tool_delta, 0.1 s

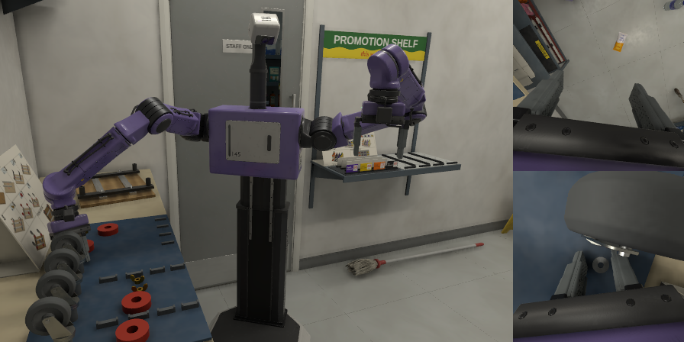R -496 526 898, 24 94 -24, -70 0 -71, 36. L 308 193 873, 0 100 0, 98 0 -21, 94. Base. Camera 550, 0 27 96, 100 -2 0

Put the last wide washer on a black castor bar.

R500500501500500500484 L500500500500500500500 B500500500
